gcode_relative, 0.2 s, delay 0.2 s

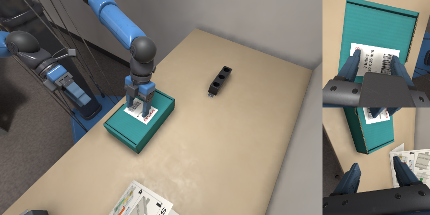R 388 -119 172, 71 3 -71, 70 2 71, 71. L 519 -6 100, 3 -36 -93, -100 -2 -2, 66. Base. Camera 801 -211 617, -34 42 -84, 80 60 -3

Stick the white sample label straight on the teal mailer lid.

T1 G91 G1 X-0.3 Y-0.2 Z0.4
T2 G91 G1 X-0.4 Y0.0 Z-4.3
